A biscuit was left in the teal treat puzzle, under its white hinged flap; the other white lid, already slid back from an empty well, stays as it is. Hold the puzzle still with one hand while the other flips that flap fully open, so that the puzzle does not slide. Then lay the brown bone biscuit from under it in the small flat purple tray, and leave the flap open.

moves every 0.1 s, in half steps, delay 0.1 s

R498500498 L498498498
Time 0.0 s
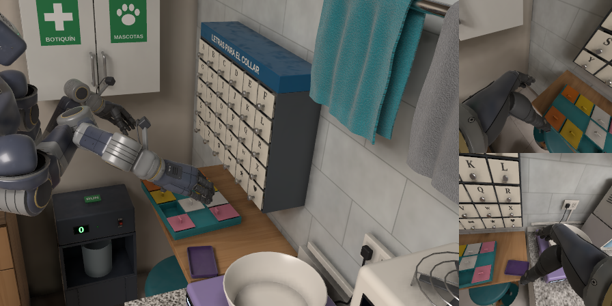C528 R482662507511584553599492493096t515488623i521606624m504606625r487607622l472604602e407639539 L422686639564575482491484402096t515512623i521394624m504394625r487393622l472396602e354709594

Lm500502500
Li498500500m500519499r500511501l500502501
R499498496 Li496500500m500544485r500542494l502524507
Li495500500m501556462r502564467l506554496
Lm502542456r503552448l507562468
Li498500500m502519468r502525456l504539454
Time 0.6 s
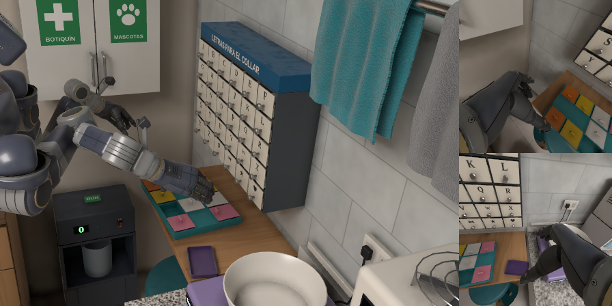C528 R482662507511585552599492494096t515488623i521606624m504606625r487607622l472604602e407639539 L422686639564575482491484402076t515512623i517395624m505447600r488449604l476436606e354709594

Ll502512462
Lm501501493r500500495
Rt500501500i500499500m500499500r500499500 Lt500499500i499501500m500500495r500499495l501499494
R500504502500496498500t500505501i500495501m500495500r500495500l500497502 L503500492t500491501i499509501l500500498
R501510508501492496500t500504501i500494501 L512504488502502500500t500487501i500511501
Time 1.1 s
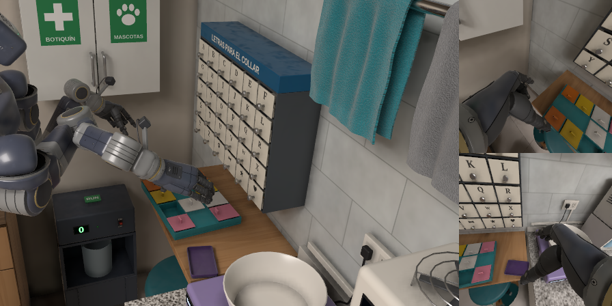C528 R482662508511584552599491495096t515490623i521604625m504605625r487605622l472604603e407639539 L422686639564575482491484402068t515510624i515398625m506456575r490460568l479461560e355709594

R503522521500486490500t500508501i500493501m500495500r500495500l500497502 L526510478502506502500t500485501i500515501
R506534536498478486500t500507500i500494500m500495500r500495500l500496502 L540518466501508504500t500487500i500513500
R507542546497472483500t500506500i500495500m500495500r500495500 L549522462501510504500t500498500i500502500
R506546548497468481500t500505500i500496500m500495500r500495500l500497502 L553524460501510504500t500485500i501514500m500500499r500500498l501500499
R506546548497468481500t500506500i500495500m500495500r500495500 L554522458502510502500t500495500i500504500m500500501r500500499l501500500
